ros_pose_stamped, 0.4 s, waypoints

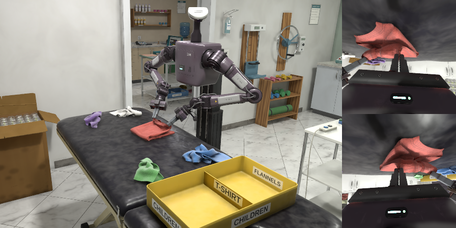R 317 -95 913, 64 40 -66, -54 84 0, 2. L 319 73 914, 63 -42 -66, 55 83 0, 4. Base. Camera 1451 1521 1576, -59 -75 -31, -79 62 2
right_pose: {position: {x: 0.3170, y: -0.0947, z: 0.9135}, orientation: {x: -0.255, y: 0.873, z: 0.115, w: 0.399}}
right_gripper: {position: 0.0021}
left_pose: {position: {x: 0.3190, y: 0.0730, z: 0.9135}, orientation: {x: 0.262, y: 0.871, z: -0.120, w: 0.398}}
left_gripper: {position: 0.0037}
base: {forward: 0.0000, left: 0.0000, turn_left: 0.000}

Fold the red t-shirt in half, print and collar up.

right_pose: {position: {x: 0.2906, y: -0.0945, z: 0.8830}, orientation: {x: -0.270, y: 0.880, z: 0.113, w: 0.374}}
right_gripper: {position: 0.0018}
left_pose: {position: {x: 0.2925, y: 0.0731, z: 0.8834}, orientation: {x: 0.275, y: 0.879, z: -0.120, w: 0.372}}
left_gripper: {position: 0.0023}
base: {forward: -0.0001, left: 0.0000, turn_left: 0.000}
